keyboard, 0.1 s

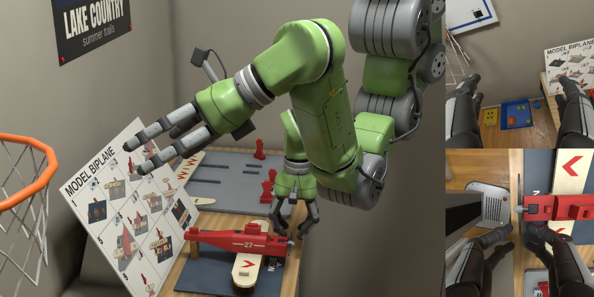R 145 642 1104, -3 100 5, -98 -4 18, 21, tips 18 -18 147, 18 19 147, -18 18 147, -18 -17 147. L -93 305 761, -80 58 13, 32 24 92, 126, tips 18 74 147, 18 -74 147, -18 -74 147, -18 74 147. Base. Camera 715, -1 37 93, 100 2 0

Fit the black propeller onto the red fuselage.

R> a1 r7 s2
